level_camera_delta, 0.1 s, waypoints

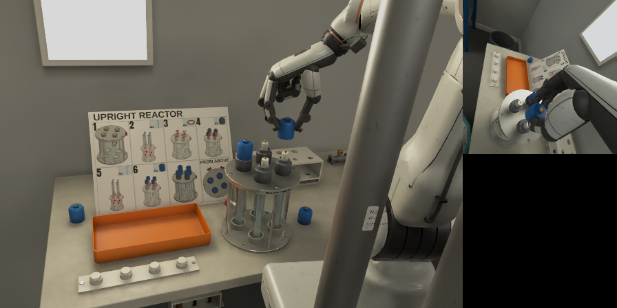R 154 303 848, 2 100 0, -98 2 21, 30, tips 22 40 176, 34 91 178, 9 91 178, -15 61 80, -31 59 72. Base. Camera 642, 3 42 91, 100 -7 0

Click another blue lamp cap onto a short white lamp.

R452514491499480502485t504542484i496478493m499479491r500500500l501499501 B500500500
